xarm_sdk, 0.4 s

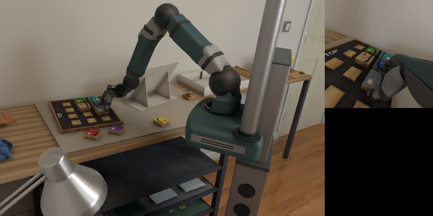R 648 -133 42, 30 27 -91, 73 -68 4, 33, tips 15 14 124, 15 79 126, 7 45 63. Base. Camera -82 1109 708, 29 -86 -41, -93 -35 8
arm.set_servo_cartesian([647.7, -132.7, 42.0, 177.4, -23.9, 48.2])
arm.set_gripper_position(292)
arm.move_thumb(15.2, 14.2, 124.4)
arm.move_index(15.2, 79.2, 125.5)
arm.move_middle(6.7, 45.1, 62.7)
base.move(0.0, 0.0, 0.0)

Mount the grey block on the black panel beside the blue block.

arm.set_servo_cartesian([647.1, -131.4, 40.1, 177.4, -24.0, 48.2])
arm.set_gripper_position(290)
arm.move_thumb(15.3, 13.1, 124.4)
arm.move_index(15.2, 80.2, 125.5)
arm.move_middle(6.7, 45.1, 62.6)
